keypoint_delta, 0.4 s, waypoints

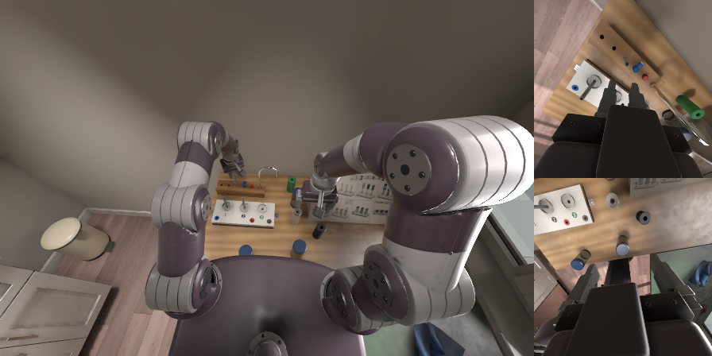R 156 576 299, 0 100 0, 100 0 -7, 94. L -162 730 560, -6 99 13, 90 0 44, 26. Base. Camera 938, 0 81 59, 100 0 0

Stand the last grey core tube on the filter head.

R500500500500500500500500500 L489525526493496515493496515 B500500500
